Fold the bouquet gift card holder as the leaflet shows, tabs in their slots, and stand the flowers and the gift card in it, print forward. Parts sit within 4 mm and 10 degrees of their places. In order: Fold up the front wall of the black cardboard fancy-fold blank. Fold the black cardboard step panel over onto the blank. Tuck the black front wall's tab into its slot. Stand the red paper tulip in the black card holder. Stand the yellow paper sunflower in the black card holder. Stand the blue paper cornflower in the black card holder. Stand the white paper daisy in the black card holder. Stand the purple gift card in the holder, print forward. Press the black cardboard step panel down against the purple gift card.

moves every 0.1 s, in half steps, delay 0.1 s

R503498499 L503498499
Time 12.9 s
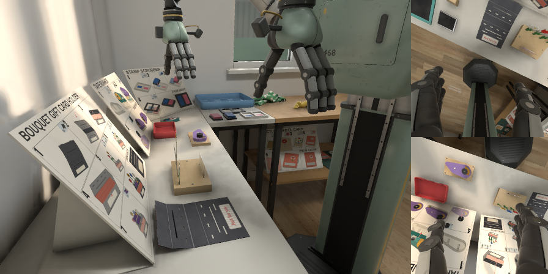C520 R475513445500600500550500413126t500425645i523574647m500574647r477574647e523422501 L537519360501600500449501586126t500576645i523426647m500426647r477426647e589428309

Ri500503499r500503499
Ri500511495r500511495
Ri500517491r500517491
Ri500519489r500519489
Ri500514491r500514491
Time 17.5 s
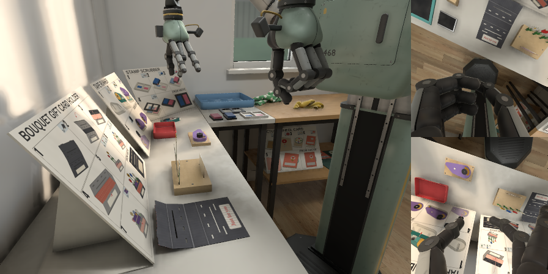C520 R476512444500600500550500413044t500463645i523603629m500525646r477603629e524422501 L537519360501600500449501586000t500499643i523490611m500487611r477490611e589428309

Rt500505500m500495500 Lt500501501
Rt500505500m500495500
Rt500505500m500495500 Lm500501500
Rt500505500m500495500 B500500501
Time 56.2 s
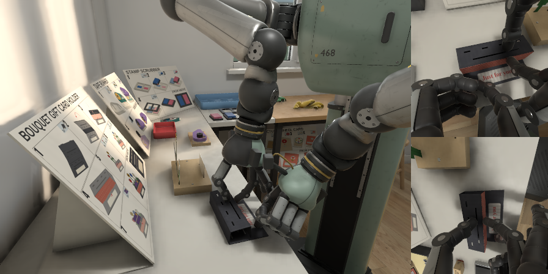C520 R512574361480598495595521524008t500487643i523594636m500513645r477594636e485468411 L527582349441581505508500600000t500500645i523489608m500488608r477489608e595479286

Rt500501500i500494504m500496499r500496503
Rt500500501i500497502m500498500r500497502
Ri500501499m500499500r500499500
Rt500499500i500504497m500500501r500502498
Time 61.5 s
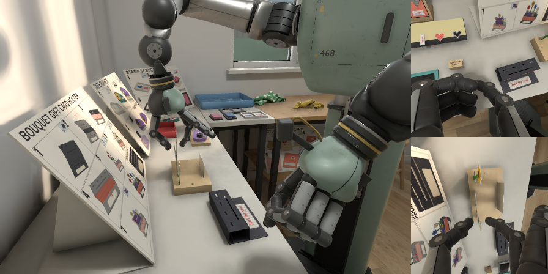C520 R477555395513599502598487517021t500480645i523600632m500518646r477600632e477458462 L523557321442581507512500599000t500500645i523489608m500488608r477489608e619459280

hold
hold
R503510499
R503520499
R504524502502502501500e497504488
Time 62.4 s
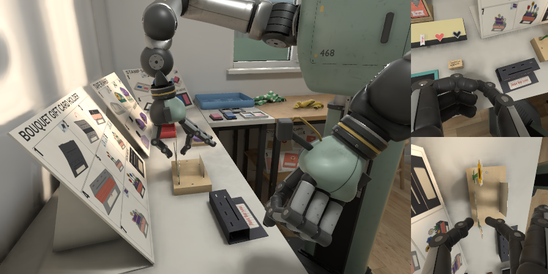C520 R478562395513599503598487516017t500482645i523599632m500516646r477599632e476461460 L523557321442581507512500599000t500500645i523489608m500488608r477489608e619459280

R502502501t500505500m500496500
Rt500504500m500496500
Rt500504500m500496500
Rt500505500m500496500
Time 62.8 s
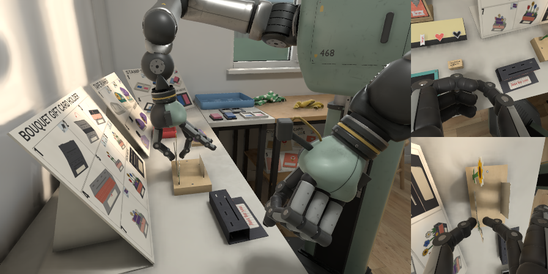C520 R478563395512599503598487516008t500487645i523599632m500512646r477599633e476461460 L523557321442581507512500599000t500500645i523489608m500488608r477489608e619459280

Rm500496500
Rt500504500m500496500
Rt500505500m500495500
Rt500501500m500499500
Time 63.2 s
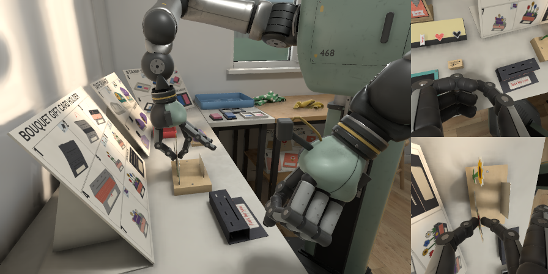C520 R478563395512599503598487516000t500491645i523599632m500508647r477599633e476461460 L523557321442581507512500599000t500500645i523489608m500488608r477489608e619459280

Rt500503498i500503498m500494497r500503498
R502496501t500506497i500499500m500488494r500499500
R502478501t500508496i500496504m500486493r500496503
R507460499t500508496i500494505r500494505
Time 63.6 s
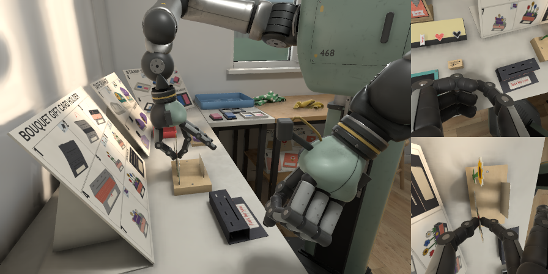C520 R478561395512599503598487516000t500492645i523598633m500506646r477598633e477460460 L523557321442581507512500599000t500500645i523489608m500488608r477489608e619459280

R529454498t500509496i500494505r500494505
R552462493i500493505r500493505
R558474466500498500500i500494504r500494504
R557486434501496498500i500495503r500495503e502482426
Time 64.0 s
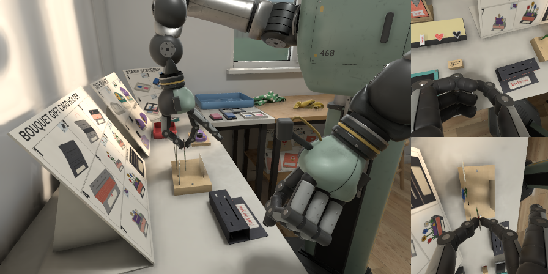C520 R486553391512599502598488516000t500492644i523590639m500506646r477590639e477457459 L523557321442581507512500599000t500500645i523489608m500488608r477489608e619459280

R555492411501496498500i500495503r500495503
R552494403500496500500i500494503r500495503
R552496403500494500500i500495503r500495503
R551496405500494500500i500495502r500496502
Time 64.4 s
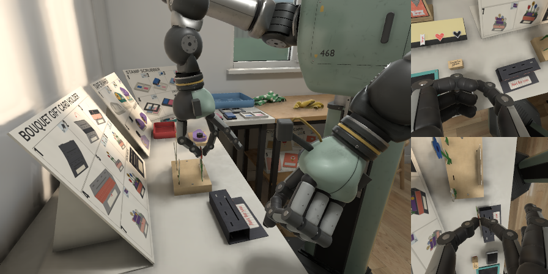C520 R497552371512599504597487520000t500492644i523584642m500506646r477585642e479455437 L523557321442581507511500599000t500500645i523489608m500488608r477489608e619459280

R548496408498496499500i500496502
R546498407498496499500e532502404
R537504411i500496502r500497501e536502409
R531510420497498501500
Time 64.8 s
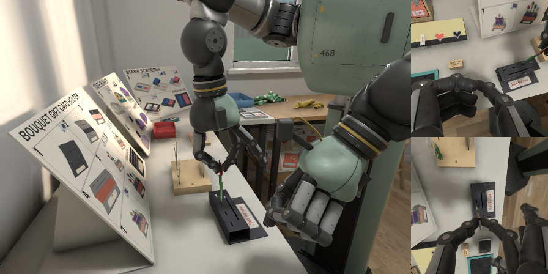C520 R507552350513599504596487523000t500492644i523580644m500506646r477582644e486455416 L523557321442581507511500599000t500500645i523489608m500488608r477489608e619459280

R520516443
R510516469r500497501
R502510490
R500502500500500500500
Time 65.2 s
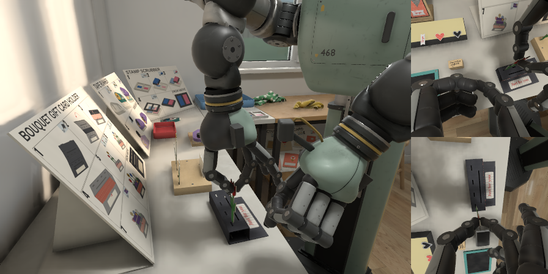C520 R510555342512599503596487523000t500492644i523578645m500506646r477578645e489458408 L523557321442581507512500599000t500500645i523489608m500488608r477489608e619459280

hold
hold
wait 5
R500498504
hold
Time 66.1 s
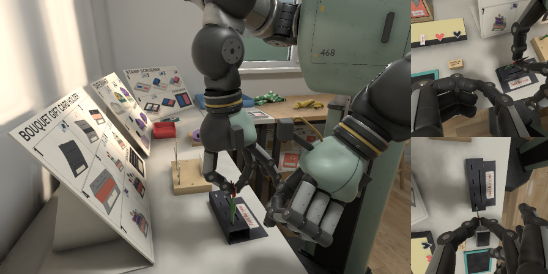C520 R509555342513599504596487523000t500492644i523578645m500506646r477577645e489458408 L523557321442581507512500599000t500500645i523489608m500488608r477489608e619459280

hold
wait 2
R498498504
R497500505
R498504504
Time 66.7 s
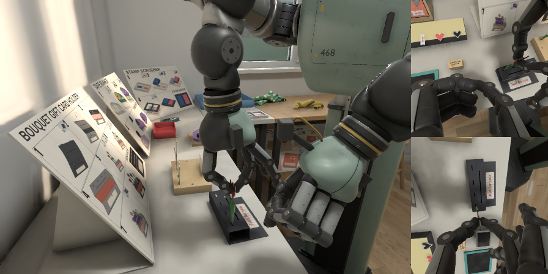C520 R509555342512599504596487523000t500492644i523578645m500506646r477577645e489458408 L523557321442581507512500599000t500500645i523489608m500488608r477489608e619459280

R501508503
R501510503
R501510503
R501508503
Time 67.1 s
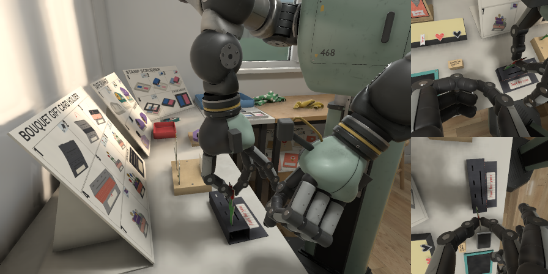C520 R509558342512599504596487523000t500492644i523578645m500506646r477577645e489459408 L523557321442581507512500599000t500500645i523489608m500488608r477489608e619459280

R501508503
R501510503
R503510504
R502510501
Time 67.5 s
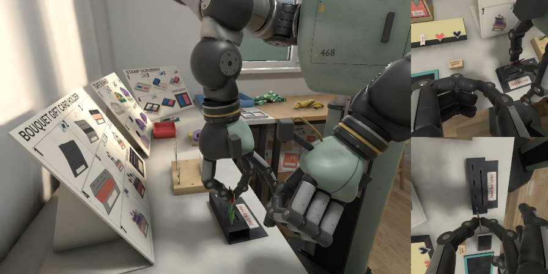C520 R509560342513599504596487523000t500492644i523578645m500506646r477577645e489460408 L523557321442581507512500599000t500500645i523489608m500488608r477489608e619459280

R502508501
R501508503
R501508503
R501510503
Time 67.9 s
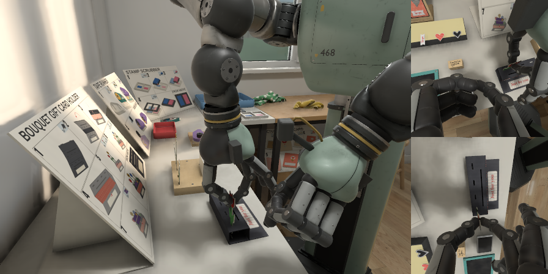C520 R509562342512599504596487523000t500492644i523578645m500506646r477577645e489462407 L523557321442581507512500599000t500500645i523489608m500488608r477489608e619459280

R501510503
R501508503
R501506503
hold
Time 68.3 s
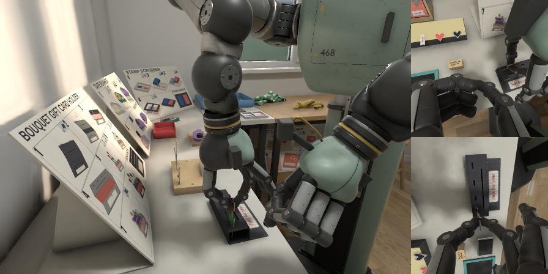C520 R509564342513599504596487523000t500492644i523578645m500506646r477577645e488463407 L523557321442581507512500599000t500500645i523489608m500488608r477489608e619459280

hold
hold
R501498503500502500500t500504498m500493497
R501498503500504500500t500501500m500499500
R501500503500504500500t500499500m500501500
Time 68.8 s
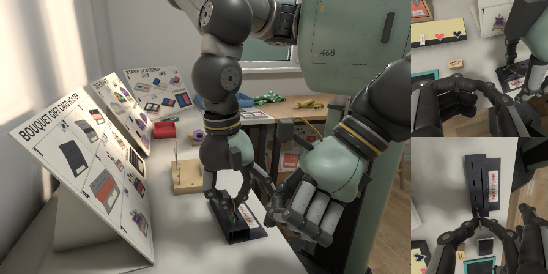C520 R509564342513599504597487522000t500492644i523578645m500507646r477577645e488463407 L523557321442581507512500599000t500500645i523489608m500488608r477489608e619459280

Rt500499500
R499498502498502499500t500499500m500501500
Rt500498500
R501490503500502500500t500494500i500502499m500505500r500502499
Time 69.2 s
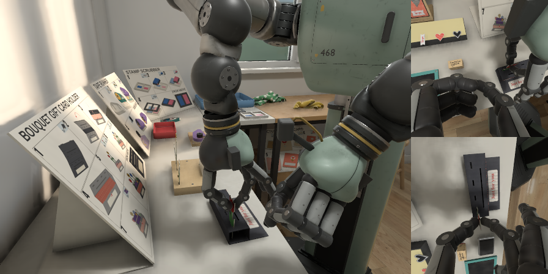C520 R509564342513599503597487521001t500490645i523578645m500509647r477577645e488464408 L523557321442581507512500599000t500500645i523489608m500488608r477489608e619459280

R500480504t500490500i500513493m500509500r500512494
R498464508i500516491m500509500r500517491
R493454519i500515491
R474456541i500512491r500513491
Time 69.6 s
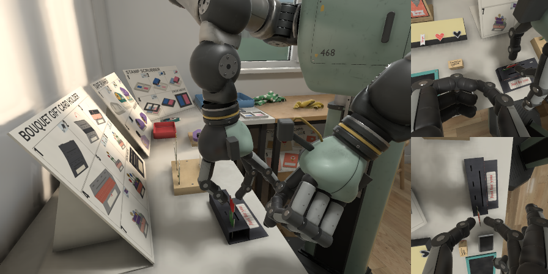C520 R508558344513599503597487520018t500482645i523592638m500517646r477592638e487460410 L523557321442581507512500599000t500500645i523489608m500488608r477489608e619459280

R451466561500502500500t500498500i500510492r500509493e477472562
R436476574r500507494
R432478579500502500500r500504496
R431480580500504500500i500502498r500502498
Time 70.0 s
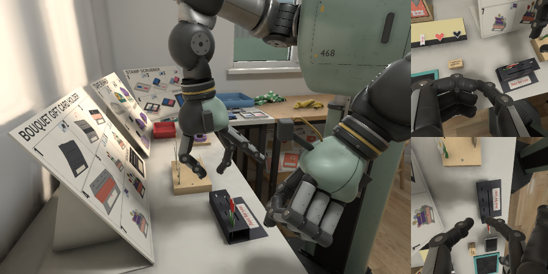C520 R496552358513599503597487519021t500480645i523601630m500518647r477600632e482455426 L523557321442581507512500599000t500500645i523489608m500488608r477489608e619459280

R432480579r500504496
R439484582500502500500r500503498
R447486584499502502500e493490576
R463490584r500503497
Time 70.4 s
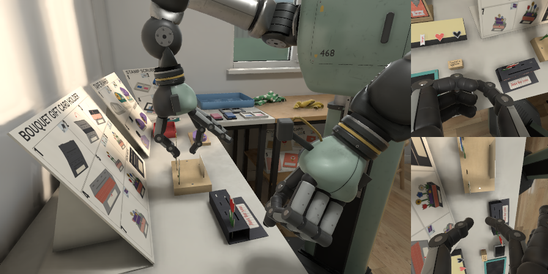C520 R482549376513599501598487517021t500480645i523602629m500518647r477601631e479453445 L523557321442581507512500599000t500500645i523489608m500488608r477489608e619459280

R474494583r500502498
R482498585
R484498585
R485498588
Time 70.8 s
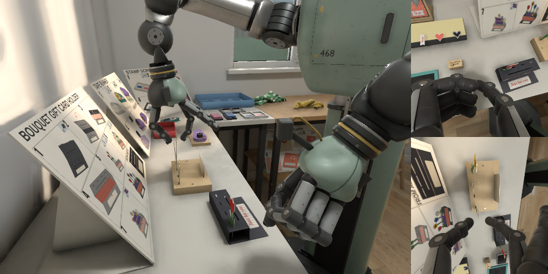C520 R478548394512599501598488517021t500480645i523602629m500518647r477602629e479454463 L523557321442581507512500599000t500500645i523489608m500488608r477489608e619459280

R488500587e511508571
R488500587
R489498579
R494500550
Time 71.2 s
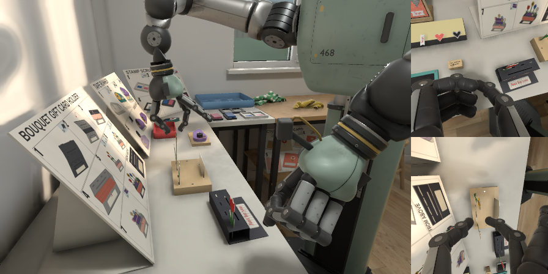C520 R475548413512599501598488517021t500480645i523602629m500518647r477602629e482458481 L523557321442581507512500599000t500500645i523489608m500488608r477489608e619459280

hold
hold
hold
hold
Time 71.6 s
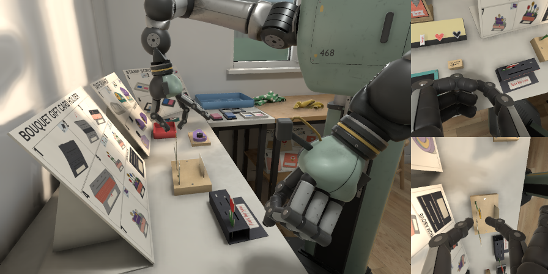C520 R474549414512599501598487517021t500480645i523602629m500518647r477602629e482458482 L523557321442581507511500599000t500500645i523489608m500488608r477489608e619459280

hold
hold
hold
hold
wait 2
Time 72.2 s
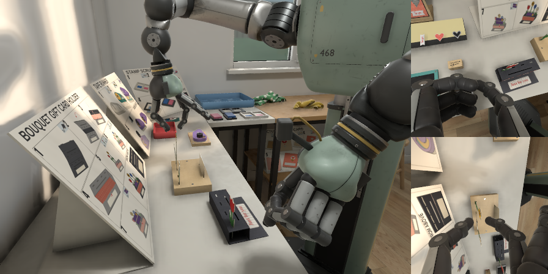C520 R474548414512599501598488517021t500480645i523602629m500518647r477602629e482458482 L523557321442581507512500599000t500500645i523489608m500488608r477489608e619459280

R503498499
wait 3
R504508502
R504518500
R504522500
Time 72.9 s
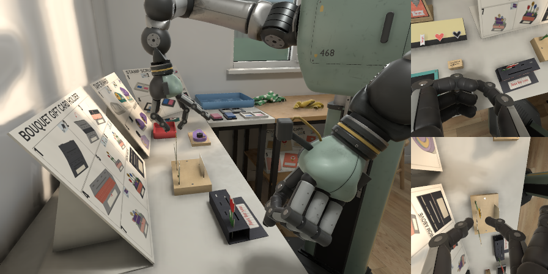C520 R474550414512599502598488517021t500480645i523602629m500518647r477602629e482459482 L523557321442581507512500599000t500500645i523489608m500488608r477489608e619459280

R503522499502502501500t500501500m500498500
R503522499t500504500m500495500
R503520499
R503510499t500504500m500495500
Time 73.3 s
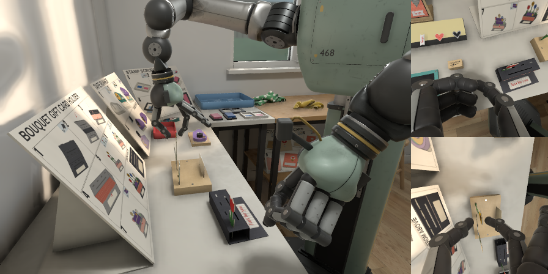C520 R475555414512599503598488515017t500482645i523602629m500516647r477602629e481461480 L523557321442581507511500599000t500500645i523489608m500488608r477489608e619459280

Rt500504500m500495500
Rt500504500m500495500
Rt500504500m500495500
Rt500504500m500495500
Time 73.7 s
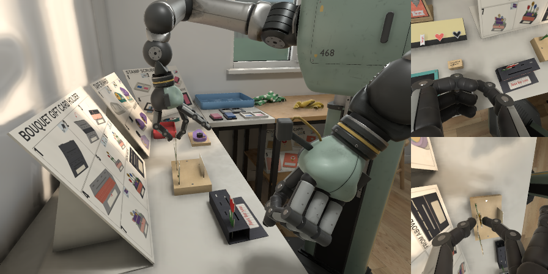C520 R475556414512599502598488516007t500486645i523602629m500510647r477602629e481461480 L523557321442581507512500599000t500500645i523489608m500488608r477489608e619459280

Rt500504500m500495500
Rt500504500m500496500
Rt500504500
Rt500501499m500496498
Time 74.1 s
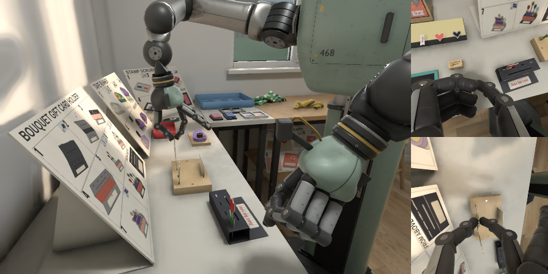C520 R475556414512599502598488516000t500490645i523602629m500506647r477602629e481461480 L523557321442581507512500599000t500500645i523489608m500488608r477489608e619459280

Rt500504498i500497503m500490495r500497503
R502496501t500507496i500494505m500485492r500494505
R502478501t500509496i500494505
R506460501i500494505r500494505
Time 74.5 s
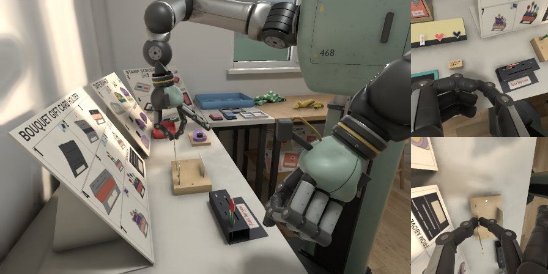C520 R474554414512599502598488516000t500490644i523598633m500504646r477598633e481460480 L523557321442581507512500599000t500500645i523489608m500488608r477489608e619459280

R529454498i500494505r500494505
R550460493i500493505r500493505e505478498
R556474465501498498500i500493505r500493505e496472465
R553486434501496498500i500494504
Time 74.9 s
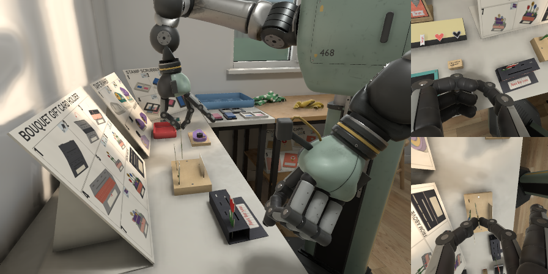C520 R483546411512599502598488516000t500490644i523591639m500504646r477591639e482456479 L523557321442581507512500599000t500500645i523489608m500488608r477489608e619459280

R549492410i500494504r500495503
R546494402500496500500
R545496400500496500500
R547496400498496499500r500497501e500482392
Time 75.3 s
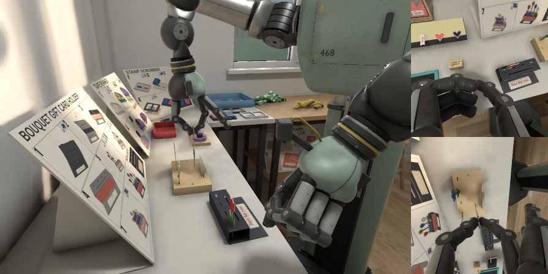C520 R492545390512599504597487519000t500490644i523585642m500504646r477586642e479452458 L523557321442581507511500599000t500500645i523489608m500488608r477489608e619459280

R545496404498496499500
R544496401498494499500m500487494r500497502
R541498404r500495502
R538498405498496499500
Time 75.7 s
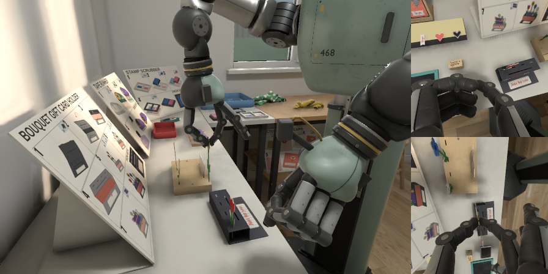C520 R502545369513599504597487522000t500490644i523585642m500504646r477583643e481450435 L523557321442581507511500599000t500500645i523489608m500488608r477489608e619459280

R535504412r500498501e527500409
R529512421r500498501
R517516444
R510516469
